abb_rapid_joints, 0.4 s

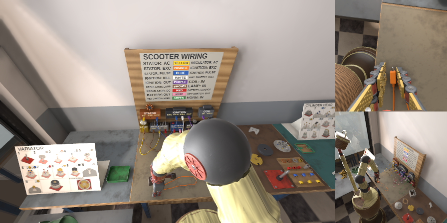R joints -22 -9 47 120 19 20 -83, 342 160 23, 1 12 -99, 100 -5 0, 23. Torso joints 215. Base. Camera 56 170 866, 73 -21 -65, -27 -96 0
MoveAbsJ [-22.0,-8.7,47.0,119.8,19.2,19.8,-83.0], vmax, fine, tool0;
g_MoveTo 23.4;
Set_torso [214.9];
Set_base [0.0,0.0,0.0];

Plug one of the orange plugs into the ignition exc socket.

MoveAbsJ [-18.5,-10.0,47.7,120.6,19.0,19.9,-86.2], vmax, fine, tool0;
Set_base [0.2,0.0,0.0];
